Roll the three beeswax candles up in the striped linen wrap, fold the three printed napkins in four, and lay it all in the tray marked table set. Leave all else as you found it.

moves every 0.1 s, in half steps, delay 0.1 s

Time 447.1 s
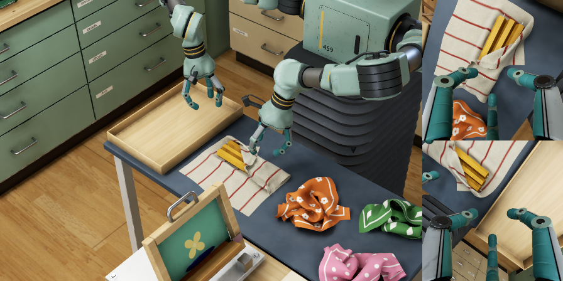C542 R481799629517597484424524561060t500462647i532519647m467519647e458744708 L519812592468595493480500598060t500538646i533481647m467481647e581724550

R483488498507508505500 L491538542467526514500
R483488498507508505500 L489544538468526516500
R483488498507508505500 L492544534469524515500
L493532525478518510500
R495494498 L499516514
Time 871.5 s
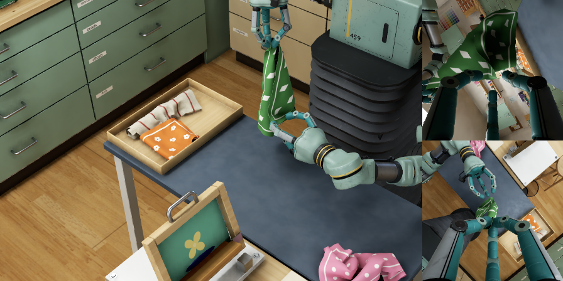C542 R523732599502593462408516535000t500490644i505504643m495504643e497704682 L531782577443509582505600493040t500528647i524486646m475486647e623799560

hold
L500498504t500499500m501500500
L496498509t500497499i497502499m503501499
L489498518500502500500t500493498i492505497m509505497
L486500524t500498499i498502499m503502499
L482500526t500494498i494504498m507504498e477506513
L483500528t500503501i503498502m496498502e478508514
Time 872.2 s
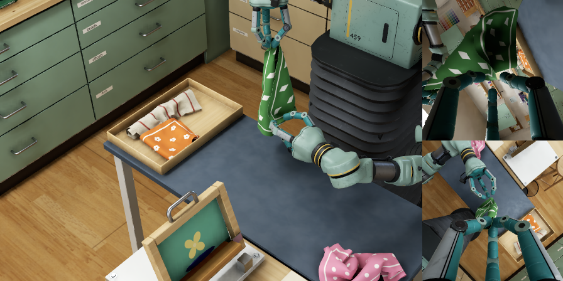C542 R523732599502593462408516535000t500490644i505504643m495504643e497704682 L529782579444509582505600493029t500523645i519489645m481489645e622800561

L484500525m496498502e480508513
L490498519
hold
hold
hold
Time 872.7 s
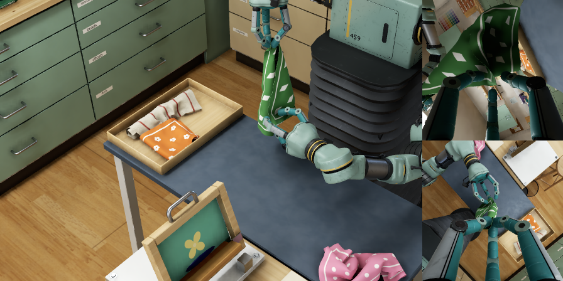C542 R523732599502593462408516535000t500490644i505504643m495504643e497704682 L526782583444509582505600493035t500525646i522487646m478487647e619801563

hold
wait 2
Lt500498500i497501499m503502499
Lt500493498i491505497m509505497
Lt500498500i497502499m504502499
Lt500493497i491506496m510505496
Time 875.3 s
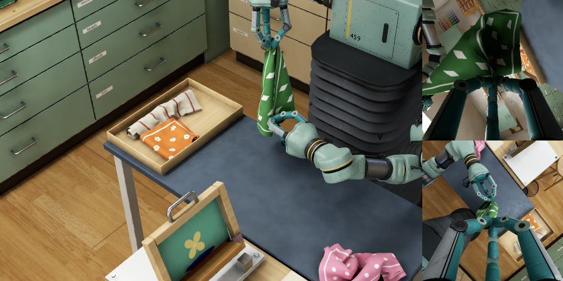C542 R523732599502593462408516535000t500490644i505504643m495504643e497704682 L526782583444509582505600493000t500511644i505496642m495497642e619801563

hold
hold
hold
hold
hold
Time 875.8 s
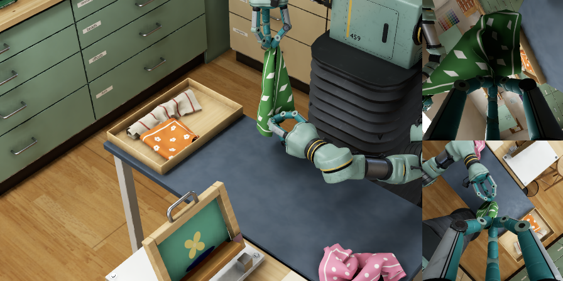C542 R523732599502593462408516535000t500490644i505504643m495504643e497704682 L526782583444509582505600493000t500511644i505496642m495497642e619801563

hold
hold
hold
hold
hold
hold
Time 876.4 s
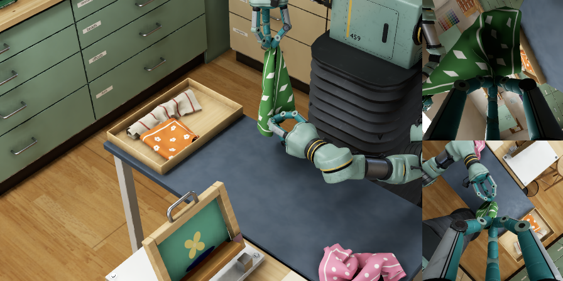C542 R523732599502593462408516535000t500490644i505504643m495504643e497704682 L526782583444509582505600493000t500511644i505496642m495497642e619801563

hold
hold
hold
hold
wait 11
R504498491500502500500 L517494493495496496500
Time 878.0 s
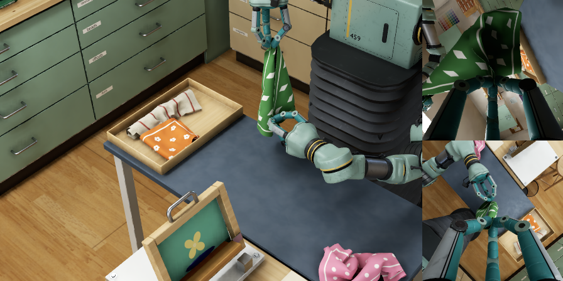C542 R523732599502593462408516535000t500490644i505504643m495504643e497704682 L526782583444509582505600493000t500511644i505496642m495497642e619801563

R505500481 L533488486491490489500
R507502471500504500500 L547484478488486486500t500489495
R509502467 L552482478487486485500
R511504466500504500500 L551482481487486485500i489507493
R510506465500504500500 L550480483487486482500m512507492
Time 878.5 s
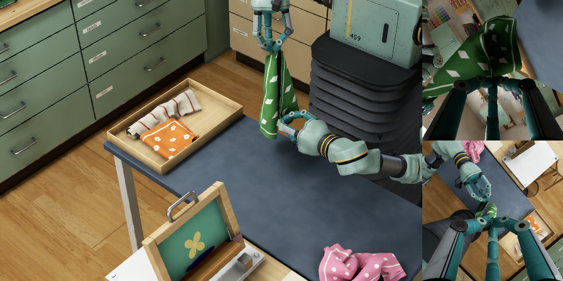C542 R524733595501593463409516537000t500490644i505504643m495504643e499704678 L533781580439518577513598487000t500511644i505496642m495497642e626800560

R508506466500504500500 L549480486487486482500t500489494i489508493
R508506466500504500500 L549478489487484482500
R509506467498504501500 L548478491487484482500
R511508466498504501500 L548478491486484483500
R513508465498504501500 L545476495487486485500i488508492
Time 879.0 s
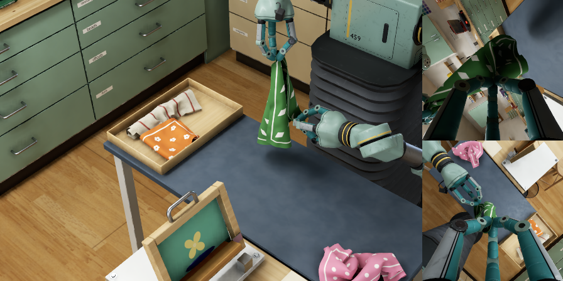C542 R526735587500593463410516540000t500490644i505504643m495504643e502704672 L542778576435532568527594481000t500511644i505496642m494497642e637796555

R512508464500504500500 L545476498487486485500
R512510464500506500500 L542474502487486482500
R512512464 L543474503487484480500
R513514463499506498500 L544472505487482480500e527462483
R513514463499506498500 L546470509487482480500
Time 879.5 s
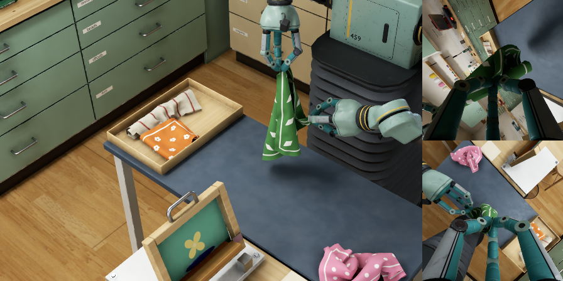C542 R528737579499593463411516543000t500490644i505504643m495504643e505704665 L551774575433546558541588477000t500511644i505496642m494497642e645789551

R514516460499506498500 L545468511487482480500
R514516460498506501500e520520454 L545466514487482480500
R514518460500506500500 L546466516487482480500
R515520462500506500500 L544466517487482480500
R515520462499506498500 L543466519487482480500
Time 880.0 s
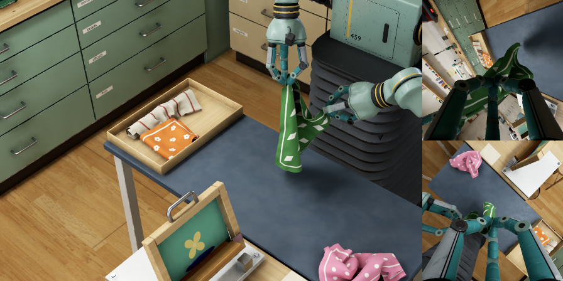C542 R531741570498593463413517546000t500490644i505504643m495504643e509707657 L560768577434560544556579475000t500511644i505496642m494497642e651780547

R515522462497506499500 L541468520487482480500
R516522463497506499500 L538472522487482480500
R514522464500506500500 L535474522487482480500
R514520467500506500500 L531478522488484479500
R514520467500506500500 L529480523491486480500
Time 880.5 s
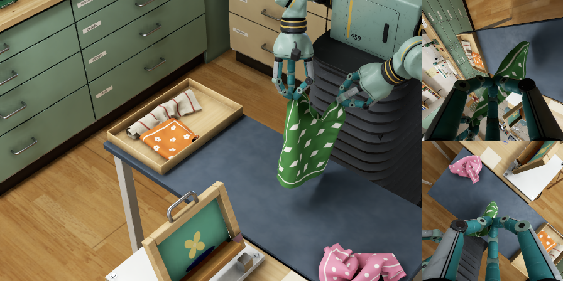C542 R534746562497593463415517550000t500490644i505504643m495504643e514710650 L568763580438573530569568477000t500511644i505496642m494497642e652769545

R515520469499506498500 L526482522491488480500m513507492
R516520471 L526482522492488482500
R514520472497506499500 L524484523493488479500
R514520472 L524484523494488481500t500488494
R512522473498506501500 L524486523493488479500
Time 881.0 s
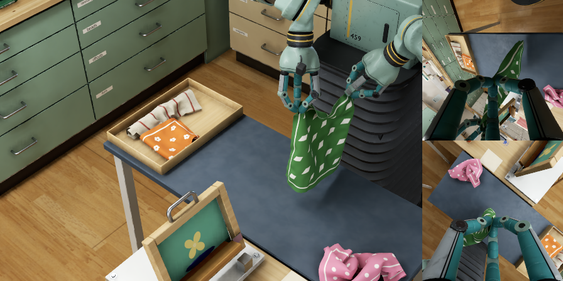C542 R537750555496593463417518553000t500490644i505504643m495504643e519713643 L574760584447582520580557480000t500511644i505496642m495497642e650758543

R515522473500504500500 L522486522492488482500
R513522474500506500500 L522488522493488479500
R513522474 L520488523494488481500
R511522475499506498500 L520490523494488481500
R513522479 L517492522492488482500
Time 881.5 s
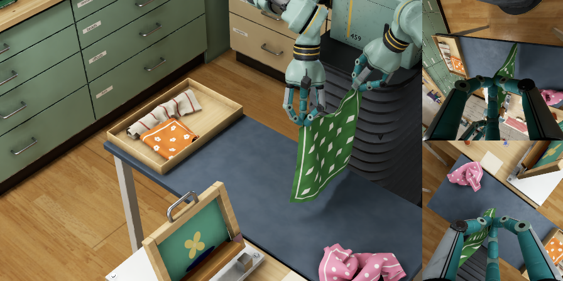C542 R540755549495593463419518556000t500490644i505504643m495504643e524716638 L578758587457590512588544485000t500511645i505496642m495497643e645748543

R510516485 L512494516
hold
L504496507498498497500
hold
hold
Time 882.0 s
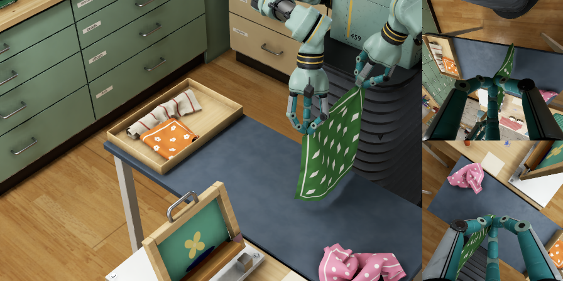C542 R541758546495593463420519557000t500490644i505504643m495504643e527718635 L581758589463593508592537488000t500511645i505496642m495497643e642742544

hold
hold
hold
R498496505
hold
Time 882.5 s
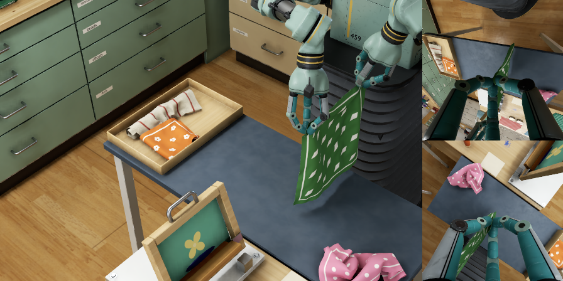C542 R541758546495593463420519557000t500490644i505504643m495504643e527718635 L581758589464593508592537488000t500511645i505496642m495497643e642742544

hold
hold
hold
hold
hold
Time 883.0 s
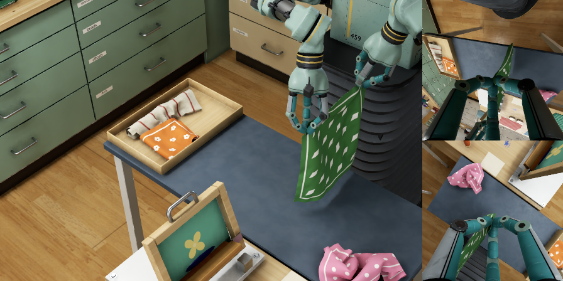C542 R541758546495593463420519557000t500490644i505504643m495504643e526718635 L581758589464593508592537488000t500511645i505496642m495497643e642742544

hold
hold
hold
hold
hold
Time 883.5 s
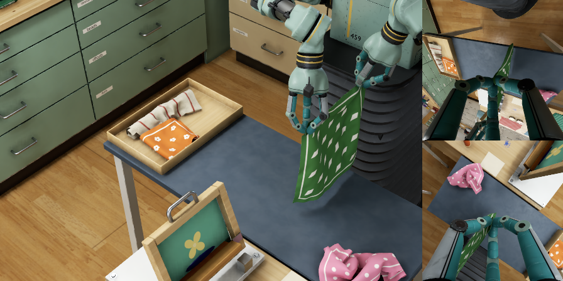C542 R541758546495593463420519557000t500490644i505504643m495504643e526718635 L581758589464593508592537488000t500511645i505496642m495497643e642742544

hold
hold
hold
hold
hold
